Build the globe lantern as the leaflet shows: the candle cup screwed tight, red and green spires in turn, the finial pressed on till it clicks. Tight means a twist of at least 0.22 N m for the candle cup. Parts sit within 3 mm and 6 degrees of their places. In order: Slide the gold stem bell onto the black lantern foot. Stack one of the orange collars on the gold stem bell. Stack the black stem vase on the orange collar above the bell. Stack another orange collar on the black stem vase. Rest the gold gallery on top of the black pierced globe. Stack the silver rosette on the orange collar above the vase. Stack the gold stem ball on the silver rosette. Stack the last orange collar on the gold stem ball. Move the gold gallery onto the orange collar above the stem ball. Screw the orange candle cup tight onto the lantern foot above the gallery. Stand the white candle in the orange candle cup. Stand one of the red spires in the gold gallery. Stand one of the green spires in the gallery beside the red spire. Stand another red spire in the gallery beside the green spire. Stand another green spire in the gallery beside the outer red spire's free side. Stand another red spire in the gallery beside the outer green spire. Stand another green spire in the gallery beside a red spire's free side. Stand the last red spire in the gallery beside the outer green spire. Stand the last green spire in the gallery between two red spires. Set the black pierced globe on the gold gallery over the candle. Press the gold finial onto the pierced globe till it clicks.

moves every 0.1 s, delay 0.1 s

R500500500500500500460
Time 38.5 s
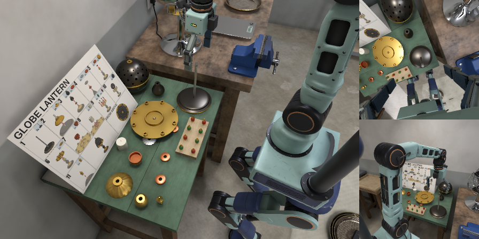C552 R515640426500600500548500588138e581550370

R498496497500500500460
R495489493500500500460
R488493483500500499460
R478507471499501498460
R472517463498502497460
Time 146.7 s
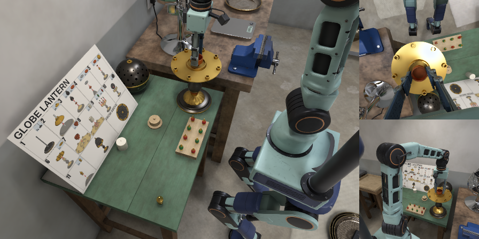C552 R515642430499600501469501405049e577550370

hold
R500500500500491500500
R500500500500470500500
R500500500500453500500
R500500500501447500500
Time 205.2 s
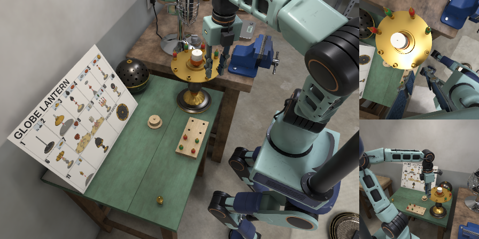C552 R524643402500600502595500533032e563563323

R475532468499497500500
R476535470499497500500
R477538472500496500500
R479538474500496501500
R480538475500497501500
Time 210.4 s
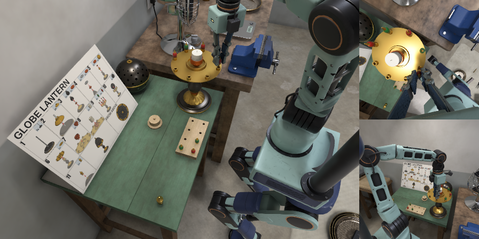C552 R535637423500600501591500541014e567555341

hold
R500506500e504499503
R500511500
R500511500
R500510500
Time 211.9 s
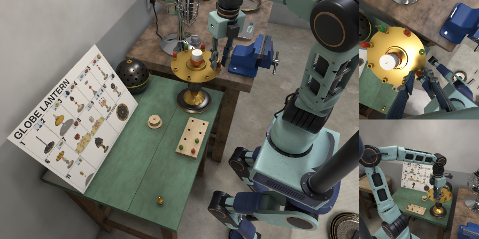C552 R535643423499600501591500541032e568555342

R505488487
R504485476
R500487468
R489502466e492515468
R478520469
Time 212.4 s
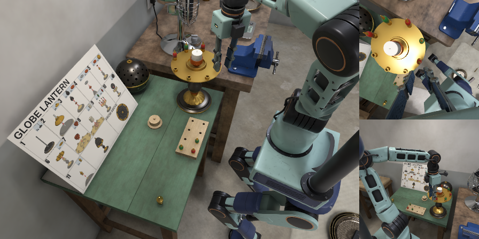C552 R534638409499600502591500541032e565561326

R474530474
R475534475
R477535474
R480536473
R484536471
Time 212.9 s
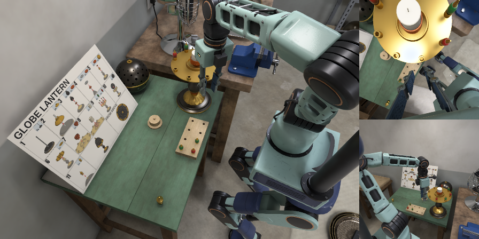C552 R520657395500600501591500541032e561566318

R488535469
R491534469
R493533470
R495528474
R497523478499500500500
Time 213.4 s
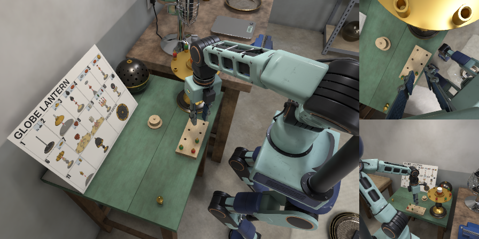C552 R515674380500600502591500541032e562572310

R498515484
R499509490
R499505495
hold
hold
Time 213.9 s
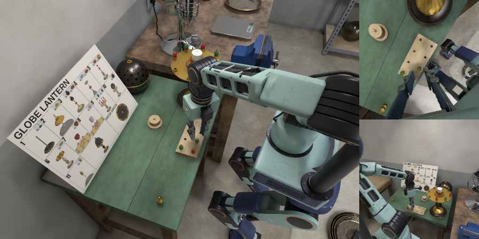C552 R514680374500600501591500541032e562573308

hold
R500507500
R500515500
R500519500
R500520500
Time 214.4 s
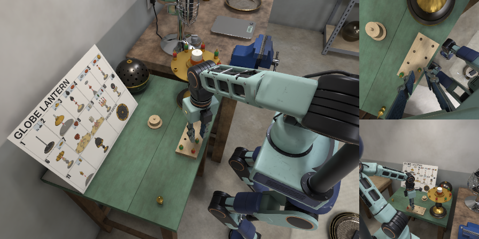C552 R514687374500600500591500541032e559574309

R501517500
R500511500
R500505500501499500500
hold
hold
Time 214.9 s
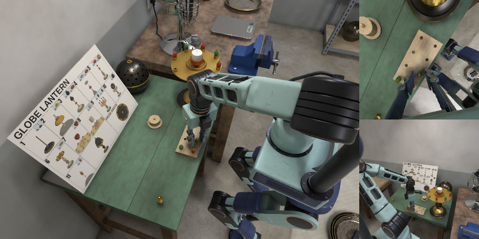C552 R514691374500600501591500542032e556575310

hold
R500500500500500500479
hold
hold
hold
hold
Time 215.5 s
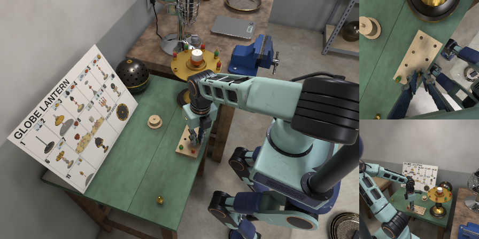C552 R514691374500600501591500542015e556575310

hold
R500495500
R500486500
R499474501e513496497
R497463505500499500500e515495498
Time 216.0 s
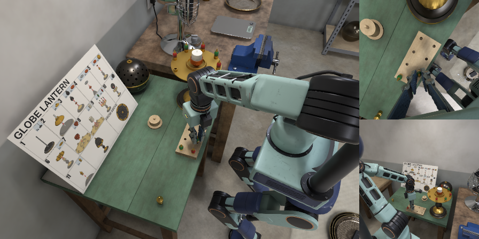C552 R514682374499600502591500542015e560574309

R495457512500498500500e511493504
R493453519500497499500e504491511
R491454523500497499500e498489515
R490455525500496499500e495489518
R489456527500496500500e493489521
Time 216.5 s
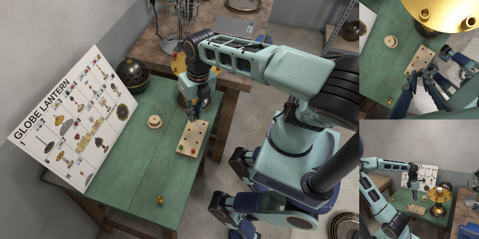C552 R510657385500600501588500548015e562568315

R488458529500496500500
R487462532500496500500
R485466537500496500500
R484473541500496500500
R482481545500496500500
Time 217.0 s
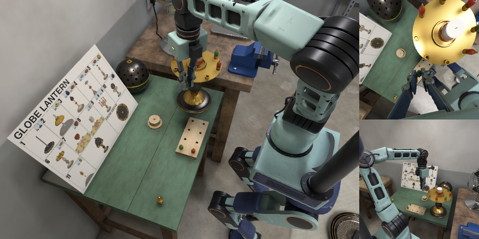C552 R503640403500600501584499554015e556562332

R483490542e475501533
R485496537501498501500e476505526
R488500528
R492502520
R495502511
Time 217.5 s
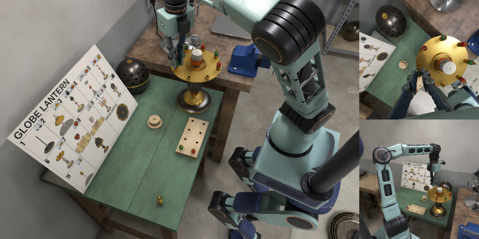C552 R496638421500600501583499556015e544564346

hold
hold
hold
hold
R500505500
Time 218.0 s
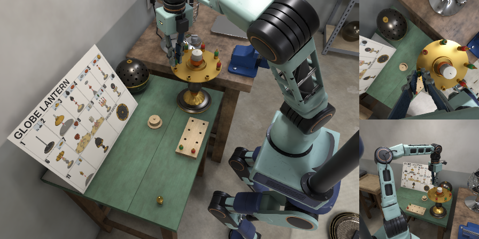C552 R496638422500600501583499556015e544564347

R500510500
R500512500
R500510500
R500506500
hold
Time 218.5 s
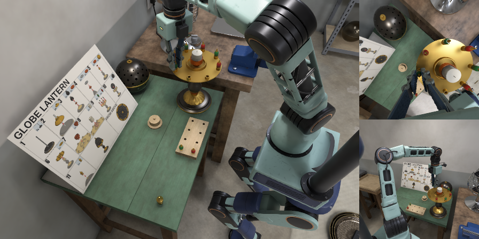C552 R496643422500600501583499556015e543565347

hold
R500500500500500500517
hold
hold
hold
hold
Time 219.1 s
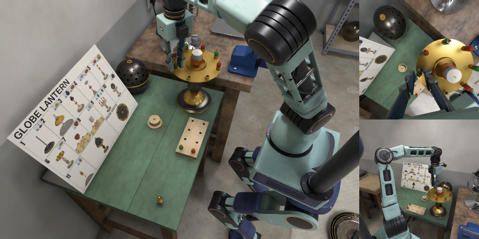C552 R496643422500600501583499556032e543565347

hold
R501500498
R505498492
R511496484
R518494472500499500500e526491479
R522495462499498500500e532492472
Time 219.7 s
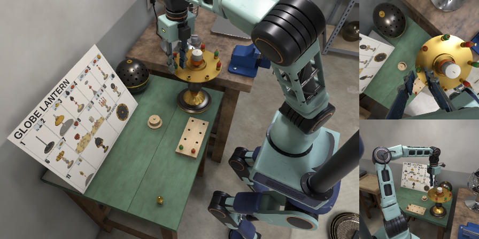C552 R499641417500600501583500556032e550562341

R522497455499497500500e535495467
R518501452500497499500
R512508450500497499500
R508515450499496499500
R506523454499496499500
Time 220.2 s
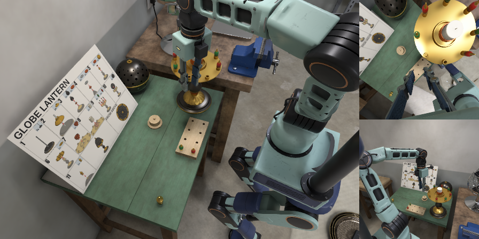C552 R508644388499600502578500562032e566563321

R504529458499496499500
R504535461499496499500
R503538466500496500500
R503540470500496500500
R503541475499497500500
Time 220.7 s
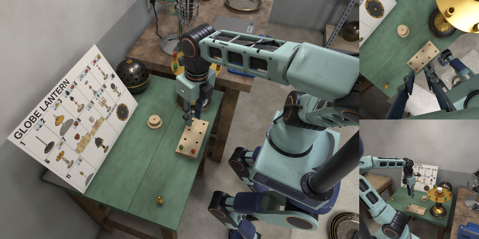C552 R510663368499600502573499568032e572569309

R502538483499498500500
R501533491500498501500
R500523496
R500514499
R500507500499500500500
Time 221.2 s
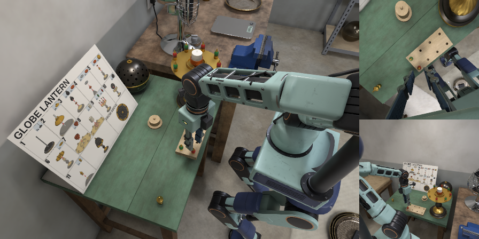C552 R510679363499600502572500570032e569571308

R500502500
hold
hold
R500507500e495503497
R500515501
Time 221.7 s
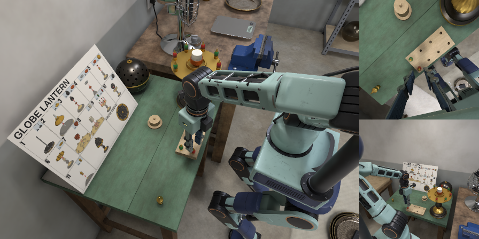C552 R510680363499600501572500570032e568571308

R499520501
R500520500
R501516500
R500511500
R500505500
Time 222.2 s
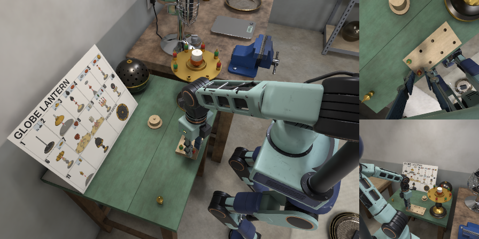C552 R510690363499600501572500570032e562573308

hold
R500500500
hold
R500500500500500500479
hold
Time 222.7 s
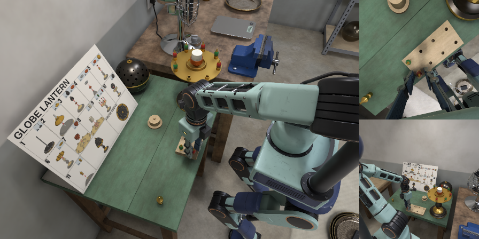C552 R510691363499600501572500570032e562573308

hold
hold
hold
hold
R500498500500500500496
R500490500
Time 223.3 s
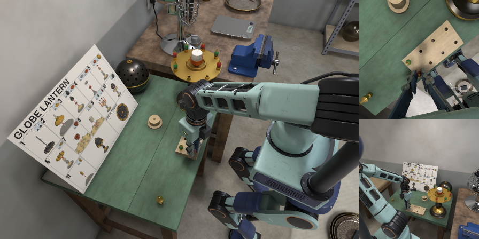C552 R510691363499600501572500570015e562573308

R500480501
R499468509e513494502
R498459517e510493505
R498457525e504491511
R498457531e499489515
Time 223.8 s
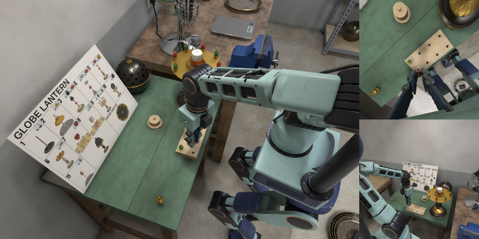C552 R510672370498600501571501570015e568569311

R498459534e495490517
R497460535
R496461538
R496463541
R496467543
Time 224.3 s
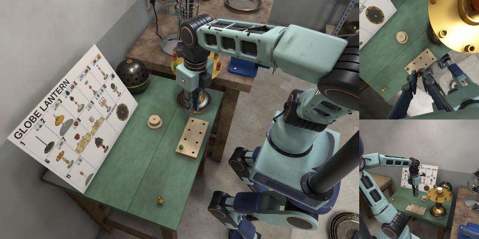C552 R509650390499600500572500570015e565563323

R497470543
R497476539
R497482533
R498488524
R498492515
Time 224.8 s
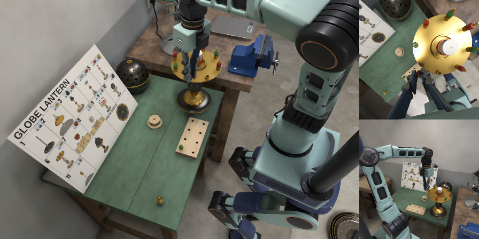C552 R508639408500600500572500570015e560558338

R499497506
R500499502
hold
hold
R500506500
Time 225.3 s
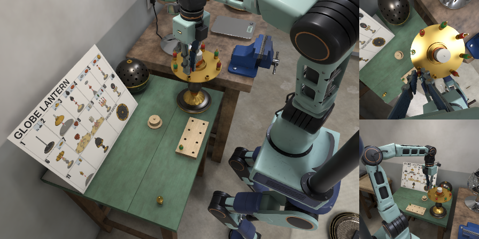C552 R507638411499600501572500570015e559558339

R500511500
R499512501
R499510500
R500506500
hold
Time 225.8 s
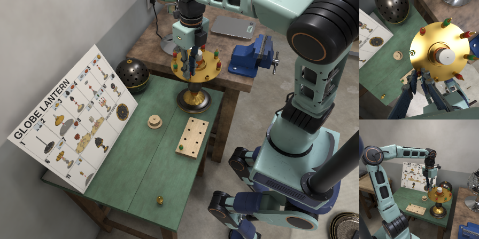C552 R507643411500600501572500570015e558558340

hold
R500500500500499500517
hold
hold
hold
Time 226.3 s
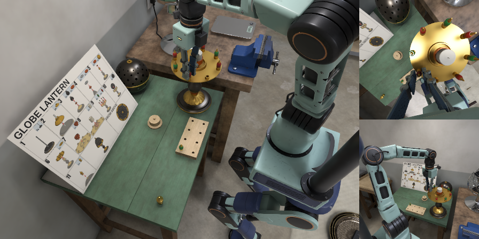C552 R507643411499600501571500570032e558558340

hold
hold
R503499497
R508497491500501500500
R513498481e512502481
R515503471500499500500e515505472
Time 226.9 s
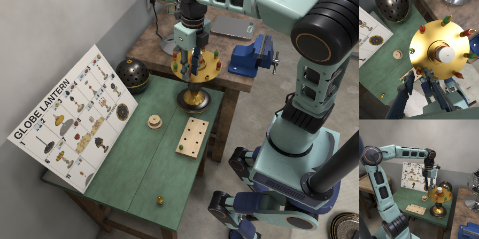C552 R510642407499600501572500570032e562558335

R509512466500497500500
R500524465500496499500
R492532466500496499500
R488535468499495499500
R487535470499495500500
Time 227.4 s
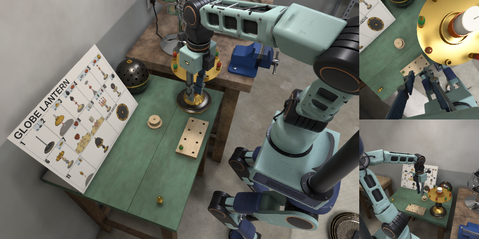C552 R509655388500600501566499575032e565563323

R486535471500495501500
R487533470500495500500
R488532471500496500500
R489530474500497501500
R490525478500497501500e493509490
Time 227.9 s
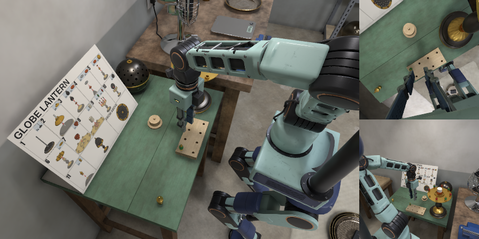C552 R503672374500600501560499580032e562567317

R493518484e493507492
R495512489e496504496
R497507494e498502499
Re499501500
R500500500
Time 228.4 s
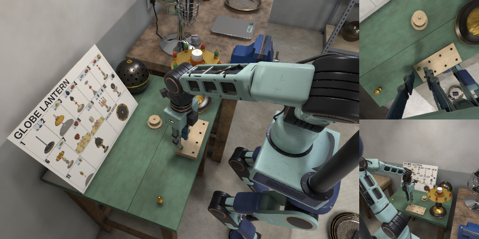C552 R499680367500600501559499581032e559570315

hold
hold
R500507500
R500515500
R500520500
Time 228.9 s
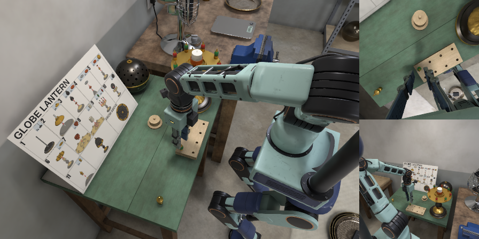C552 R499683367500600501559499581032e558570315

R500520500500499500500
R500516500
R500511500e493505499
R501506500e496504498
hold
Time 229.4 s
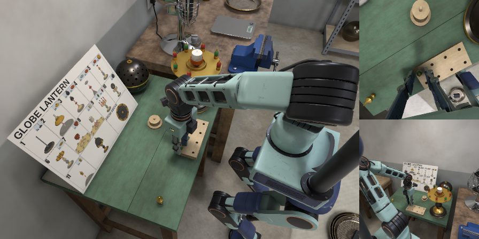C552 R500691367500600501558499582032e553573315

hold
hold
R499499500500500500479
hold
R500500500
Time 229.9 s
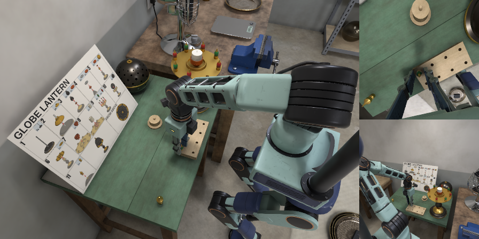C552 R499691367500600501558499582015e553573315

hold
hold
hold
R500496500
R501488500
R502476502
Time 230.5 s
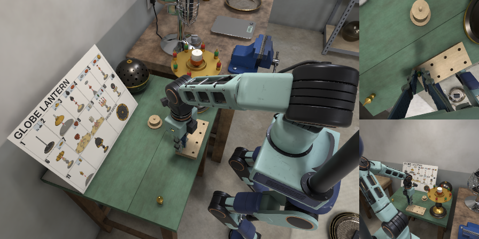C552 R500687367500600501558499581015e555572315

R503466505e518489503
R506461512e518489505
R510459520e517487509
R513460525e515487512
R514461528e513489512
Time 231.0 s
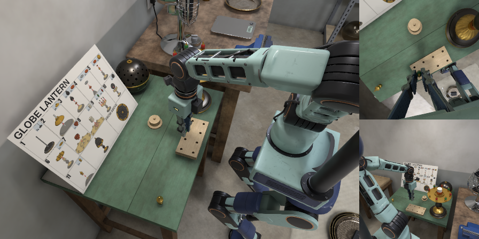C552 R505665376499600501558500581015e565564319

R515463530e508493510
R515465531e503496506
R516468533e497498505
R517470535e495497508
R519473537
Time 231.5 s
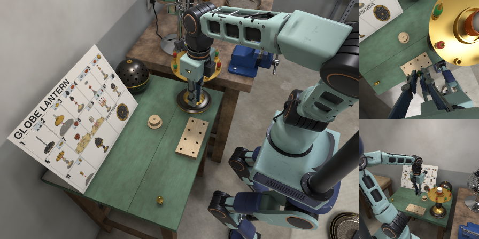C552 R513649392499600501558500581015e567561324

R519476538
R517481534
R515484530
R511489523
R508493515
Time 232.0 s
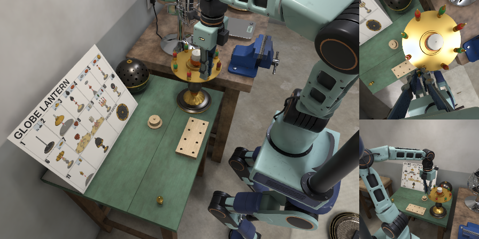C552 R523638410500600501558500581015e568557334

R505496508
hold
hold
R499500500
hold
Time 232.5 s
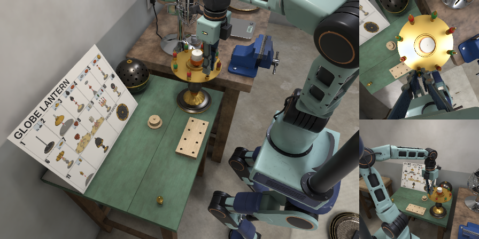C552 R523637411500600501558499581015e568557335

R500503500
R499508500
R499511501
R499511501500501500500
R500508500
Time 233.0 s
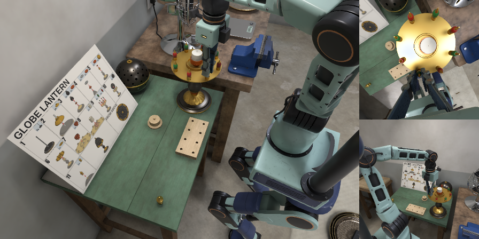C552 R523642411500600501559499581015e567556336

hold
R500501500
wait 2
R500501500500500500514
R500501500500500500513
hold
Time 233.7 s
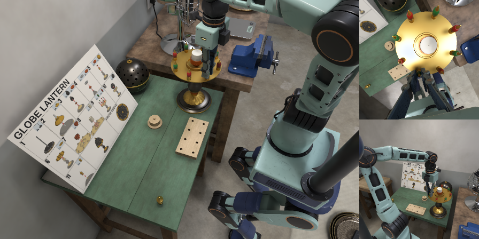C552 R523643411500600501559499581020e567556336

hold
R499495500
R499486501
R492478505
R481473511500500501500
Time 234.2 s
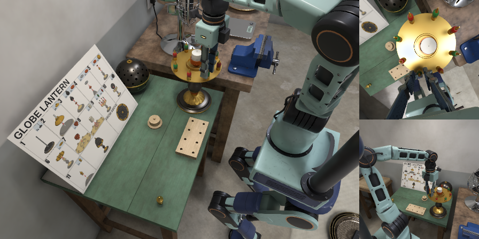C552 R522637412500600501559499581028e567556337

R470475517500500501500
R463481521501500501500
R458486523502500502500
R457488524502500503500
R457492524502500504500e461515515
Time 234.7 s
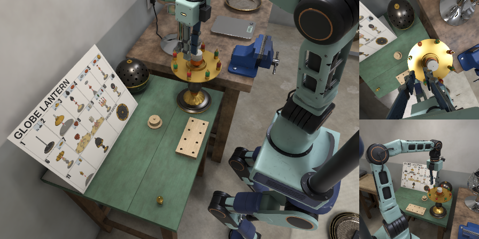C552 R504627423498600503559499581028e557556352

R456498525502500504500e458519514
R456506524502500504500
R456511525503500504500
R458516524503500504500
R459521522503500504500
